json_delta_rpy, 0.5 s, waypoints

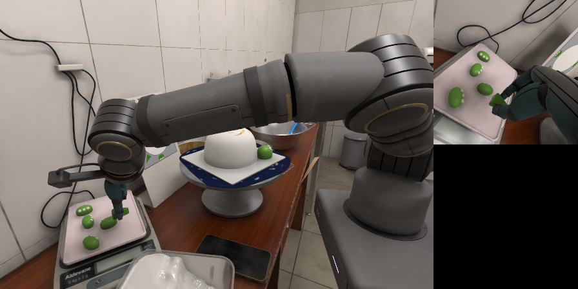R 590 153 915, 8 6 -99, 57 -82 0, 4, tips 13 28 105, 13 51 106, 5 37 58. Base. Camera 324 469 1182, 20 -91 -35, -98 -20 -3

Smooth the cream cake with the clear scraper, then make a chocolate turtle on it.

{"arm": {"position": {"x": 3.8, "y": -22.8, "z": 14.9}, "rotation": {"roll": 4.3, "pitch": 16.3, "yaw": 27.9}, "grip": 0.00, "thumb": {"thumb_x": 1.0, "thumb_y": 6.0, "thumb_z": -2.1}, "index": {"index_x": 0.8, "index_y": -4.7, "index_z": -1.6}, "middle": {"middle_x": 0.0, "middle_y": 0.0, "middle_z": -0.6}}, "base": {"forward": -0.1, "left": 0.1, "turn_left": 0.0}}
